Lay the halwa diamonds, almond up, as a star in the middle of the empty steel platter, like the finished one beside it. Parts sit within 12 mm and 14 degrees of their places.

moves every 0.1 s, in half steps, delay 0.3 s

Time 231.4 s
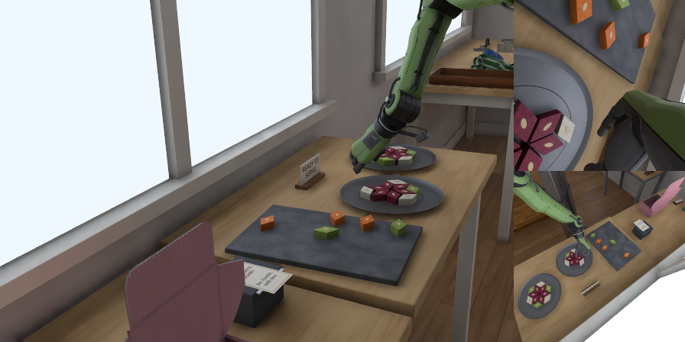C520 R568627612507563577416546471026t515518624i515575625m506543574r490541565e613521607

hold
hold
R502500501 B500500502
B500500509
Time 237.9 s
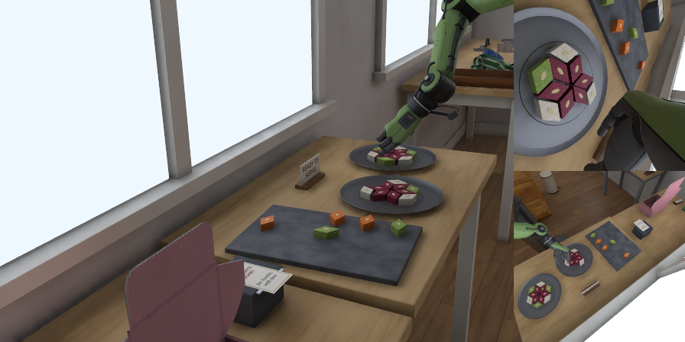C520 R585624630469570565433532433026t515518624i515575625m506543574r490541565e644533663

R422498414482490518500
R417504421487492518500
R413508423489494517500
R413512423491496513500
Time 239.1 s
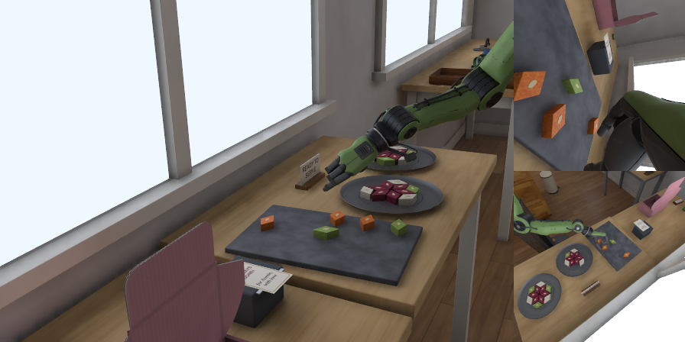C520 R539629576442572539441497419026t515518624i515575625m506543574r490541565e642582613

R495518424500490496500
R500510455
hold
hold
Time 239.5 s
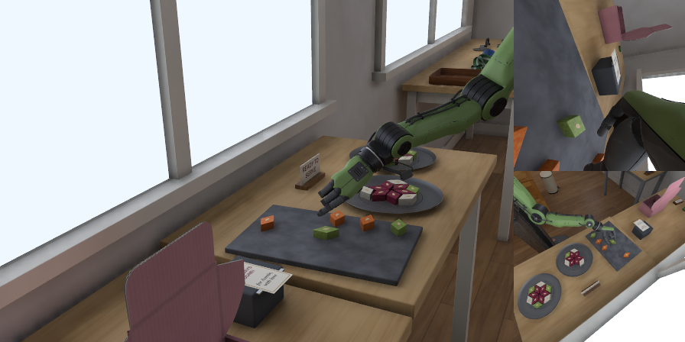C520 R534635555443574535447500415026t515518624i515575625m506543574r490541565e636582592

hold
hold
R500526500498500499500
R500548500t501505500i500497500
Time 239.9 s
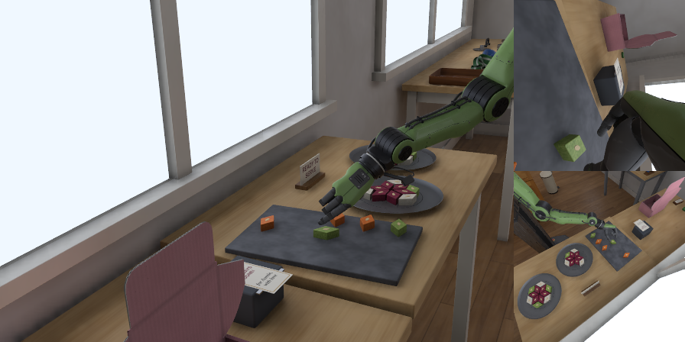C520 R534637549443575534450500414026t515518624i515575625m506543574r490541565e635581588

R502548501499500497500t501506500i500496500
R500530500t500506500
R500516500t500504500i500496500
Rt500504500
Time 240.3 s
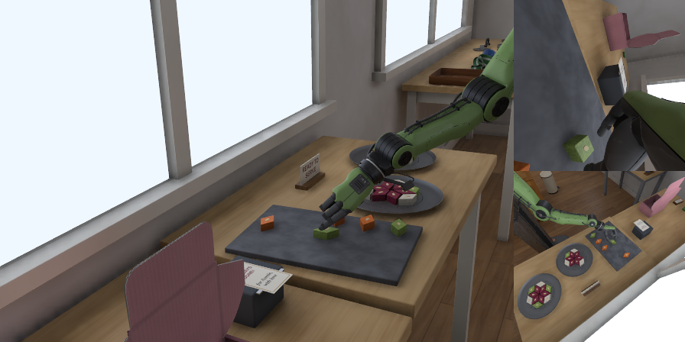C520 R534642549443575533450500414025t515519624i515575625m506543574r490541565e634580586

Rt500504500i500496500
Rt500500499i500501500
Rt500504499i500496499m500500499r500500499
Ri500495499m500500497r500500497
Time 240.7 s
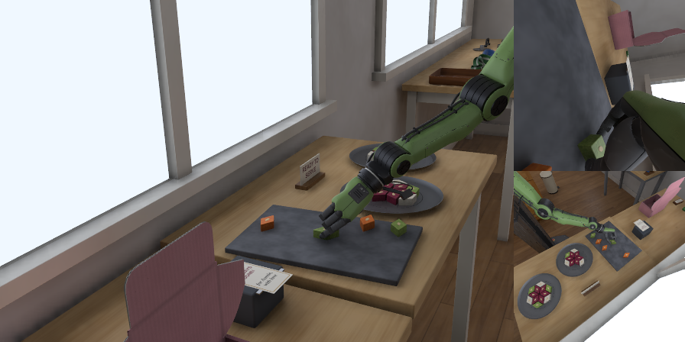C520 R534646549444576533450500414016t515526625i515571625m506543574r490541565e633579584

R501496498
R501478498t500504499m500500497r500500497
R502460505500502500500t500505499m500500497r500500497
R509452536496512498500m500500497
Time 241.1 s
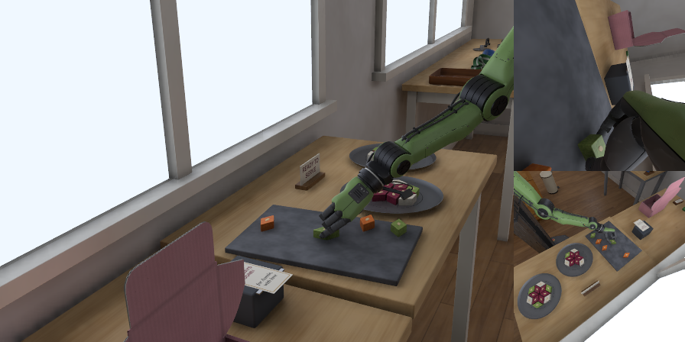C520 R534646549444576533450500414016t515526624i515570625m507543572r490541564e633579584

R521456571494520495500i501495499m500500497r500501498
R536466594492526494500
R547480599490528493500
R556492599491528491500
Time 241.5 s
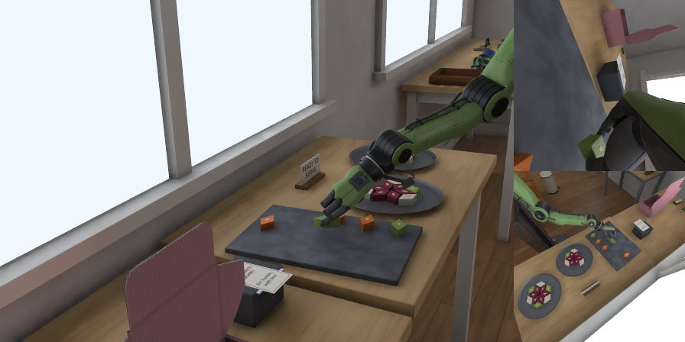C520 R536638554446577535445499416015t515526624i515570625m507543569r490541560e635581589

R562496596491528491500m500501499r500500499
R570498588491526491500
R577498583489526490500
R583502575489526490500
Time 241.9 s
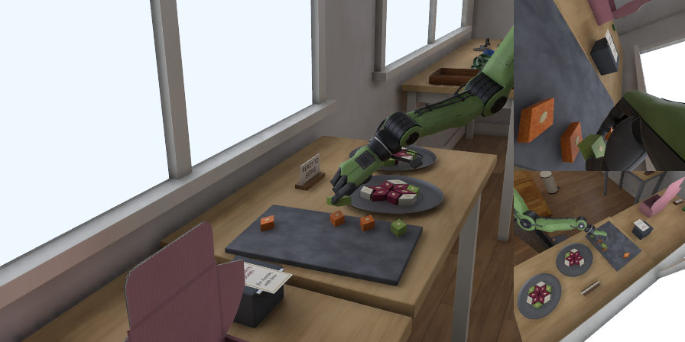C520 R548635576460583539428498430015t515526624i515570625m507543567r490542559e645583613

R585506567487524489500
R577514552489520490500
R563518536491516491500
R537514516
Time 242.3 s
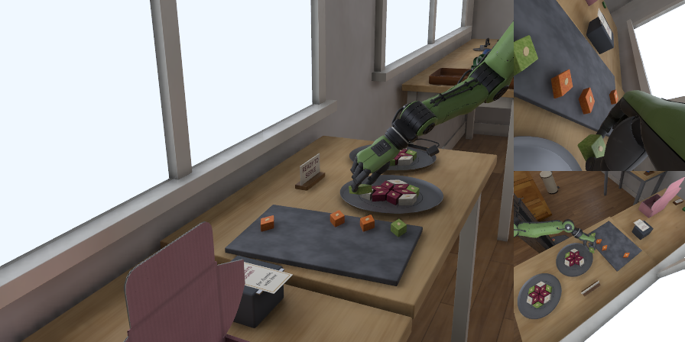C520 R563635591471588538418498443016t515526624i515570625m507544566r490542559e652579628

R513506504499504497500
R501502498
hold
hold
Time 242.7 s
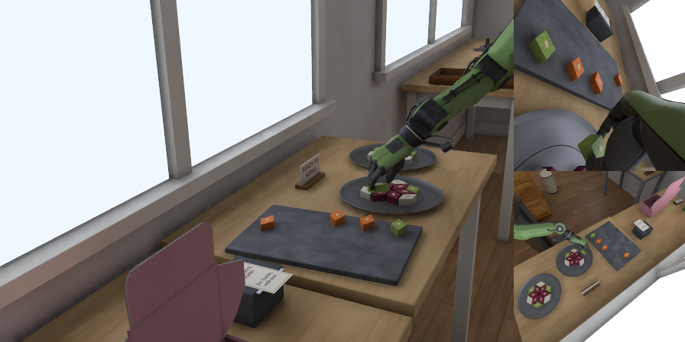C520 R574638597479591536413499450016t515526624i515570625m507544566r490542559e658574639

hold
R500522500498500499500
R500542500496500498500
R500546500496500498500
R500536500496500498500
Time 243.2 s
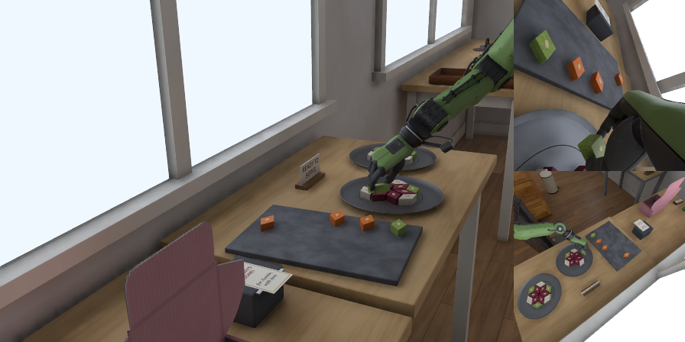C520 R574638597479591536413500451016t515526624i515570625m507544566r490542559e659575638

R500526500
R500516500t500504500i500497500
Rt500501500i500499500
R500500500503500499500t500499500i500501500
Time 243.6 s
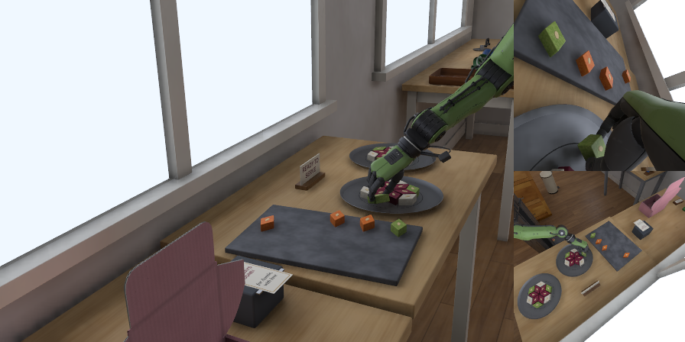C520 R574646597481592534413500451016t515526624i515570625m507544566r490542559e660578635

R499498497510500494500i500501500
R500496496519500489500t500499500
R498492495523500485500
R496490494523500485500
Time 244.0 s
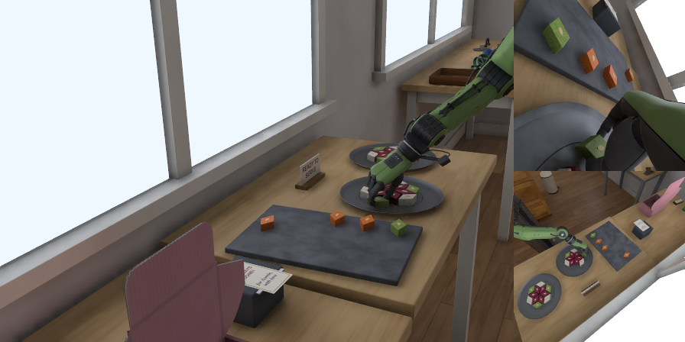C520 R574648597481592534413501451017t515525624i515570625m507544566r490542559e660579634

R496492494521500484500
R500492496520498483500t500498500i500499500m500500501r500500501
R508496502513498488500m500499504r500499504
R518498509i500501500m500499505r500499505
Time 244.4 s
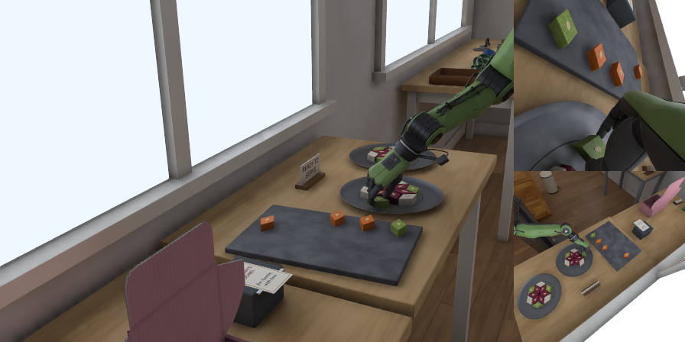C520 R574647597489588547414515452018t515524624i515571625m507544566r490542559e657581628

R521498512i500501500
R517498511
R508500506500500500500i500499500
Ri500499500
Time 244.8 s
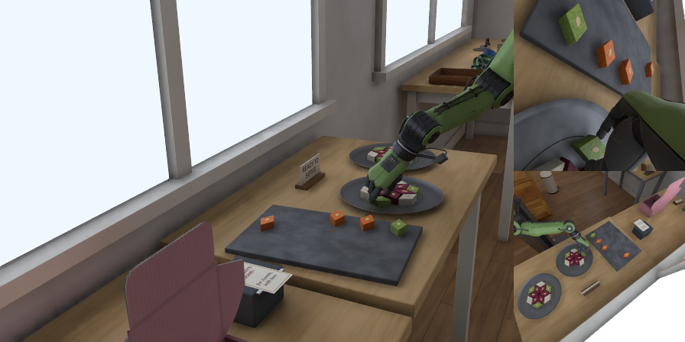C520 R575646597496583555416527453019t515523624i515571625m507543570r490541562e655582625

hold
Rm500500502r500500501
R501496498r500500502
R499478497502500501500
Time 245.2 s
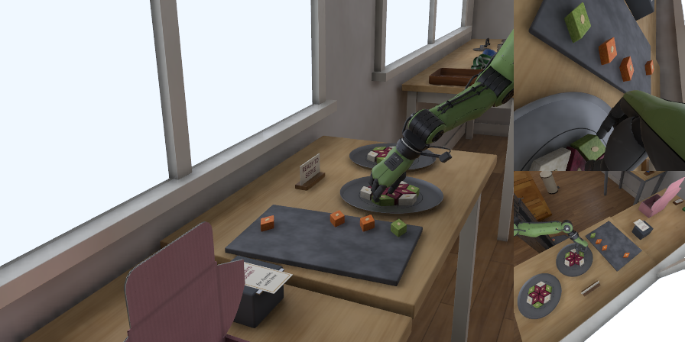C520 R577646599496583555416527453020t515523624i515571625m507543571r490541564e657582627

R496460489501500503500t500495500i500504500m500500501
R494450463493506505500i500505500
R495452433479512507500i500504500
R496466413470518507500
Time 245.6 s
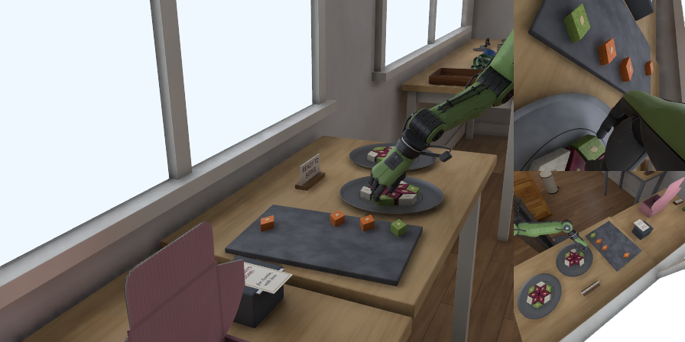C520 R577644598495583555416527453020t515523624i515571625m507543573r490541565e656581627

R498482405466518505500
R498492405464518505500
R499496403462518504500
R498500405463518502500
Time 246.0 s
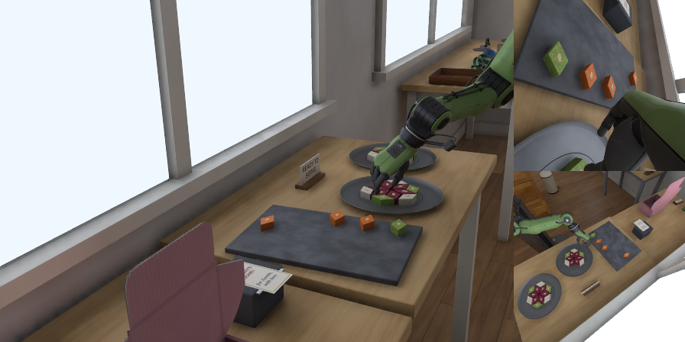C520 R576635584496590543411516458026t514518624i515576625m507543574r490541566e655584621

R501504409464516500500m500501501
R502508420469514500500
R502512438475510501500
R500508464485506499500
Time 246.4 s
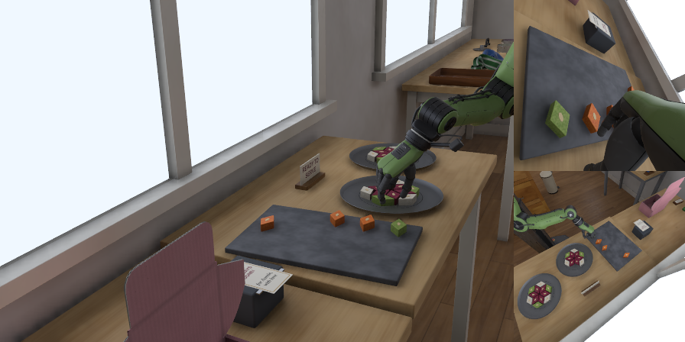C520 R576635566498598521406505466027t514518624i515576625m507543574r490541566e656587612

hold
R501500498
hold
hold
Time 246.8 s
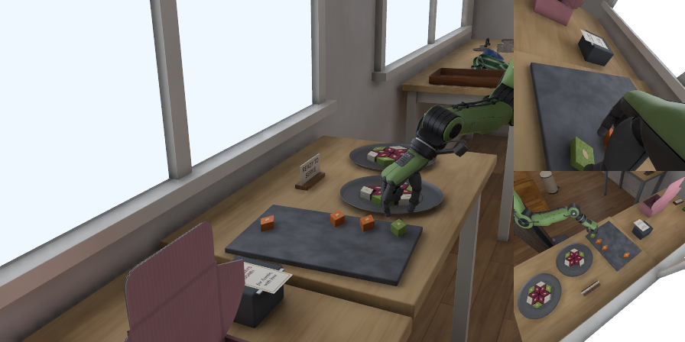C520 R576636552499600504404500473027t515518624i515576625m507544575r490541566e658589604

hold
R500524500
R501546503497498501500t501504500i500496500
R502548501t501505500i500495500
R500534500498500499500t500505500
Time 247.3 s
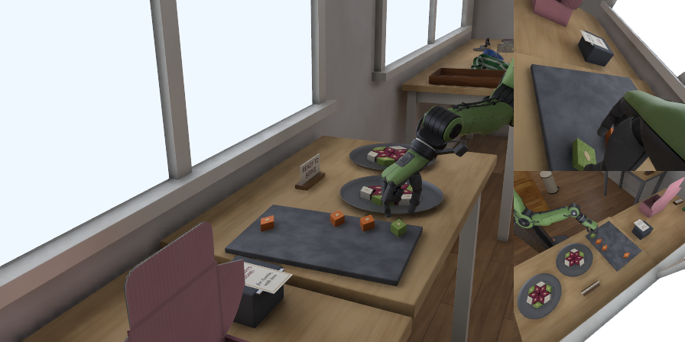C520 R576638552499600503404500473027t515518624i515576625m507544575r490541566e658590604

R500516500t500504500i500495500
Rt500504500i500495500
R500500500t500504500i500495500
Rt500501500i500499500
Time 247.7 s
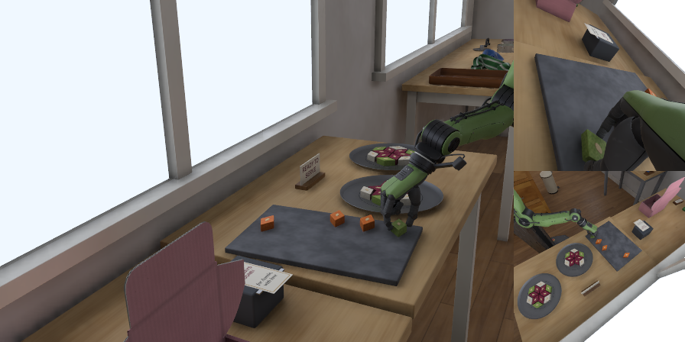C520 R576645552500600502404500472020t515522624i515571625m507544575r490541566e659590603

Rt500504499i500496499m500500499
Rt500506499i500494499m500500497r500500497
R500496500t500507499
R501476503i501494499m500500497
R499454511504504502500m500500497r500500497
R495448542508514497500m500500497
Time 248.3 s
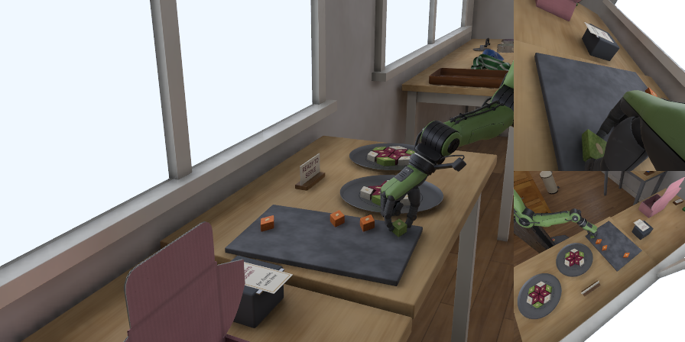C520 R576646552500600502404500472017t515524624i515568625m507544573r490541565e659590603

R493454577512524495500m500500497r500500497
R492472601514530494500
R492488610517532493500m500500498r500501498
R492498614517534493500
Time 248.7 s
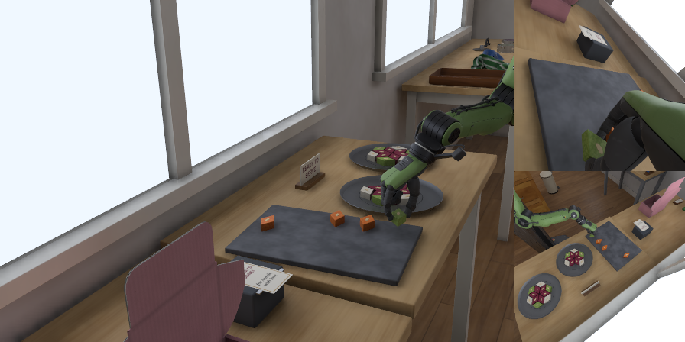C520 R576638556500600504403501476016t515525625i515568626m507544570r490541561e657589606

R493498613518534495500
R493498613517534497500
R492500614518534500500
R492500614517534502500
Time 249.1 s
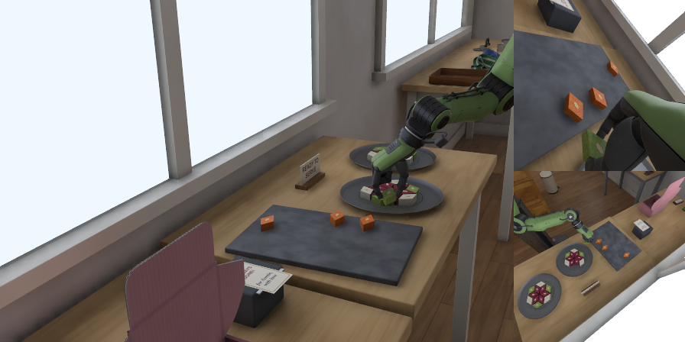C520 R575635578507599514400507499016t515525625i515568626m507544567r490541559e653584619

R492500614517534502500
R493502613516534504500
R496506607516532504500
R498514593512528504500
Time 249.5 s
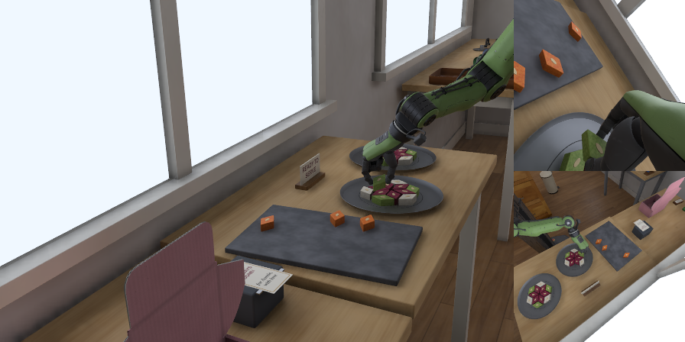C520 R573635601512596524403506524016t515525625i515568626m507544567r490542559e650578630

R501518574507520504500
R503514544504512502500
hold
hold
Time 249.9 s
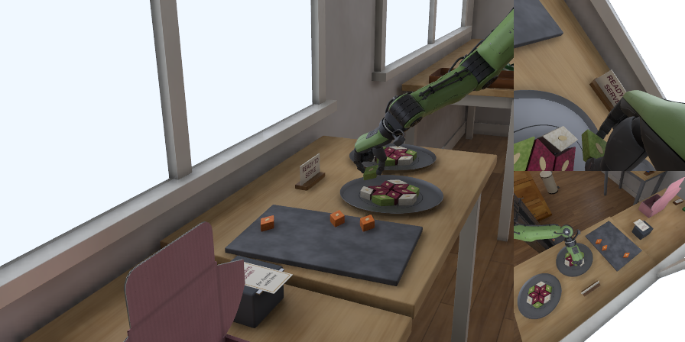C520 R572637623516594530411500546016t515525625i515568626m507544567r490542559e648572637

hold
hold
R500520500496500500500
R500540500492500503500
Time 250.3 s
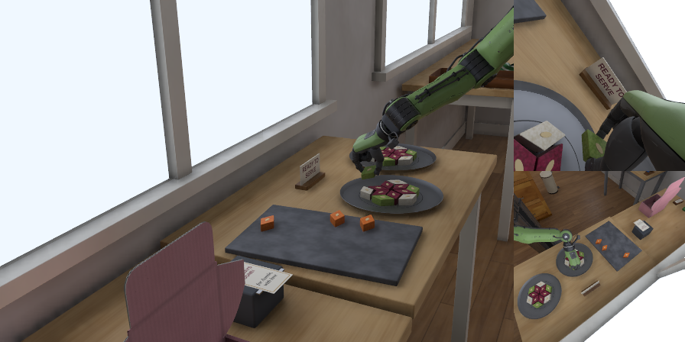C520 R573639629517594531414499551016t515525625i515568626m507544567r490542559e648571638

R502544501489500504500
R502534501491498504500
R502524501493500505500
R502514501t501504499i501495499
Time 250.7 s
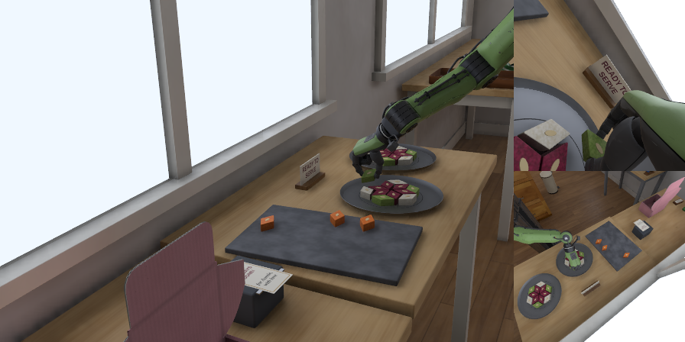C520 R573643629516595528414500551016t515525625i515568626m507544567r490542559e648572637

R500506500497500501500t500502500i500498500
R500502500501500498500t500499500i500501500
R498500499508500488500t500498500i500502500
R496498498513500478500t500497500i500504500
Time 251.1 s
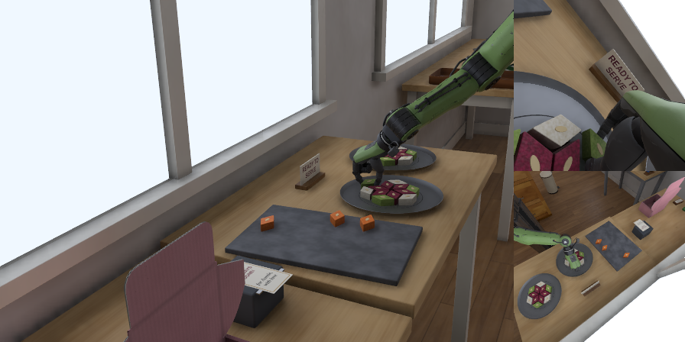C520 R573648629514596523414500551016t515525625i515568626m507544567r490542559e650573636

R494496495514498471500t500497500
R496494496512498470500t500498500m500500501r500500501
R495492497512498472500t501500500m500499504r500499504
R496494498509496473500t500501500m500499505r500499505
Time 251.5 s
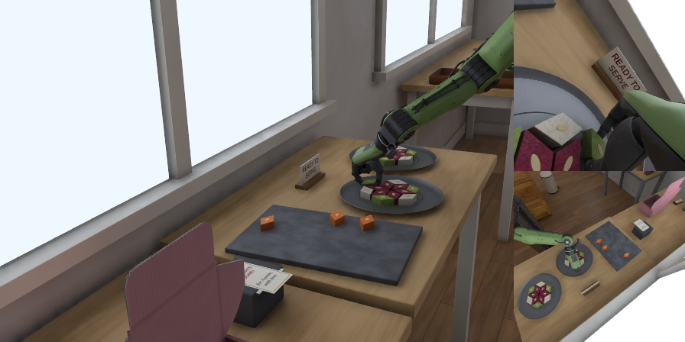C520 R573648629521594528414504551020t515522625i515570626m507544567r490542559e647575633

R496494498507496472500m499500505r500499505
R499494497506496474500i500499500m499500504r500499504
R508496493504498484500
R520500487
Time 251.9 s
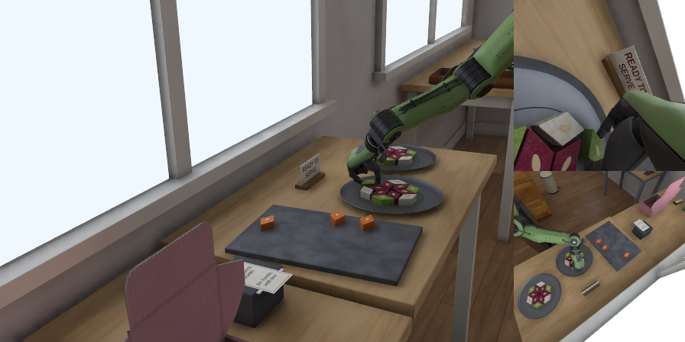C520 R572647629539585535415518550022t515521625i515572626m507543570r490541562e640576625

R523500489
R520498492
R510500494
hold
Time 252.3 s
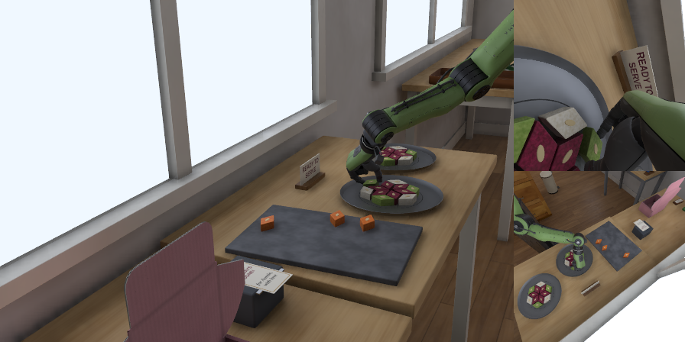C520 R574646627548579538417527549021t515522625i515572626m506543574r490540566e638576621

R499500497
hold
R500496500
R496478503503498499500
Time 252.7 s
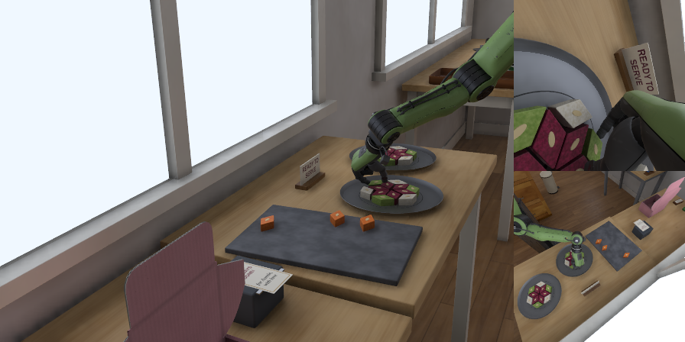C520 R577646626548579538417527549021t515522625i515572626m506543574r490540566e640577622

R494454508508496497500t500497500i500503500
R487434527513496496500t500491500i500508500
R483424547519496494500
R482416558521496495500
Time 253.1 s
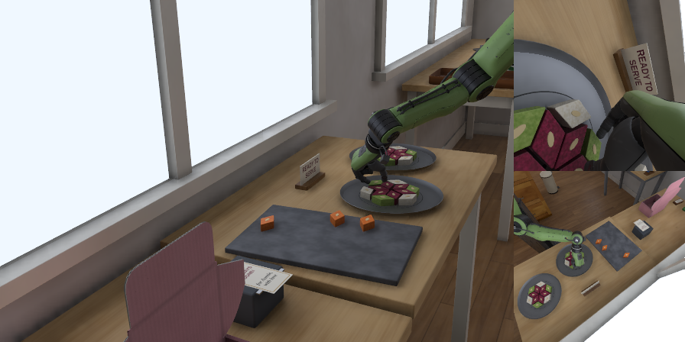C520 R577644626548579539417526549021t515522625i515572626m506543574r490540566e639576622

R486416555521496495500
R490424547519498494500
R494438535514498494500
R495462520508498497500
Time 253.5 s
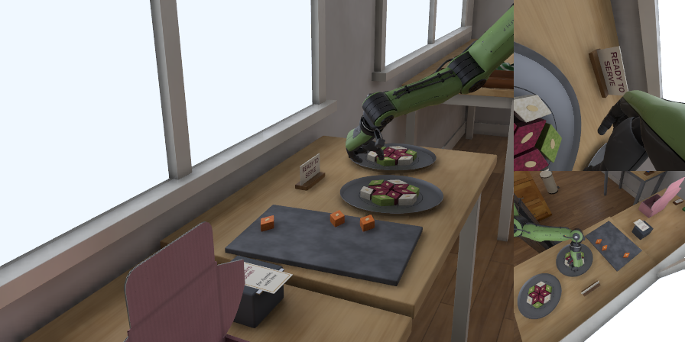C520 R573629634549572549416523549033t515514625i515579626m506543574r490540566e636571628

hold
hold
hold
R502498501500500500500
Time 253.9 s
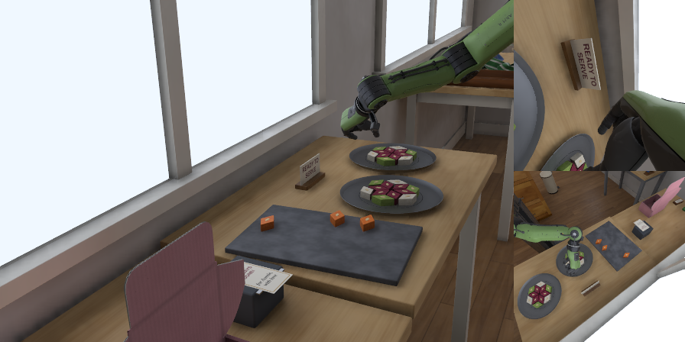C520 R571616642550565557416521550033t515513625i515580626m506543574r490540566e634566633

hold
hold
hold
hold
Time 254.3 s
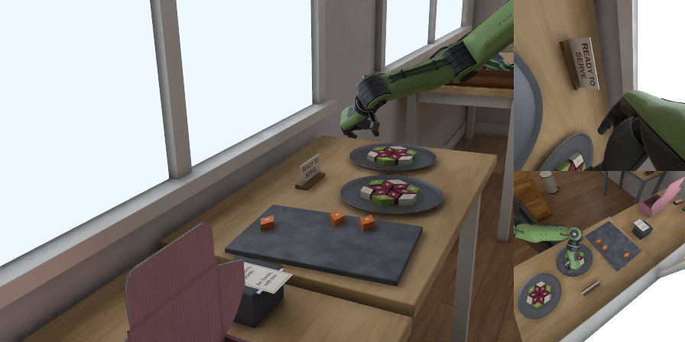C520 R571616642550565557416521550033t515513625i515580626m506543574r490540566e634566633

hold
hold
hold
hold
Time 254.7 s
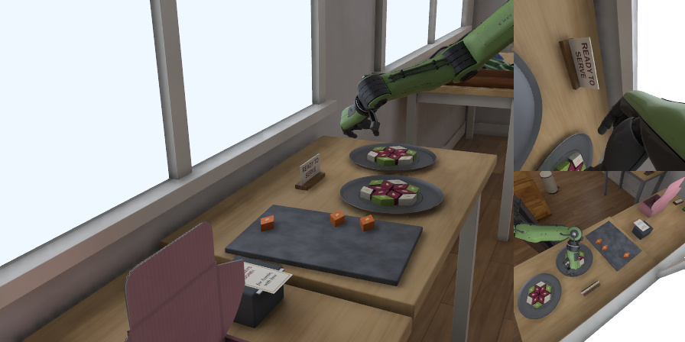C520 R572616643550565557416521550033t515513625i515580626m506543574r490540566e634566633

done
